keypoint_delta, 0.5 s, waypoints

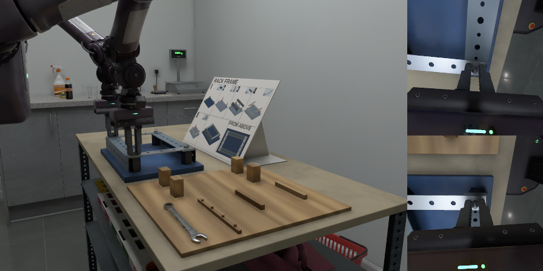R -197 230 907, 0 100 0, -84 0 -54, 13. L -323 230 1155, 0 100 -1, -89 -1 -46, 13. Base. Camera 309, 0 20 98, 100 1 0

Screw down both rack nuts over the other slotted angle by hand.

R500501500499499489499499509 L499501500504500502496500498 B500500500
